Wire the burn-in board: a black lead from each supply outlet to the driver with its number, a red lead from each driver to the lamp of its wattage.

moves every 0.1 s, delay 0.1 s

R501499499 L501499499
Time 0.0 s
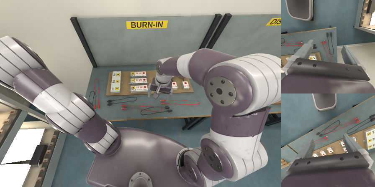C557 R523634331500600501403500526094e541535277 L388645325501600500403501526094e428539295

B503501502
B512505509
B523510517
B534515525
B544519532
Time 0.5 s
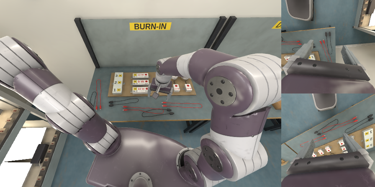C557 R523633332500600501403500526094e540535280 L388644326501600500403500526094e427539298

B551523537
B554525540
B556526543
B555525542
B553524540
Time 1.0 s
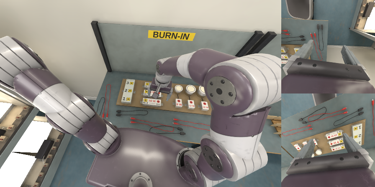C557 R523634331500600500403500526094e541535277 L388645325501600500403501526094e428539295

B549522536
B541518530
B531513523
B521509516
B510504508
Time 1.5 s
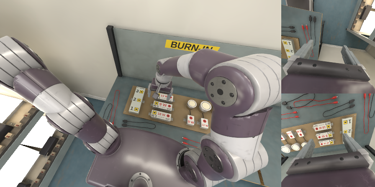C558 R524634330500600500403500526094e542535274 L388645323501600499403501526094e429539293

hold
hold
hold
hold
hold
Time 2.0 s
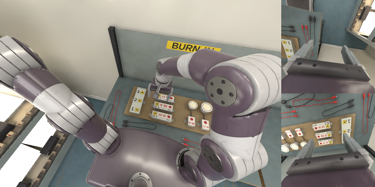C557 R523634331500600501403500526094e541535278 L388645325501600500403501526094e428539296

hold
hold
hold
R512503492500497502500 L510508498498499501460
R523507487499493504500 L520519498496498501460
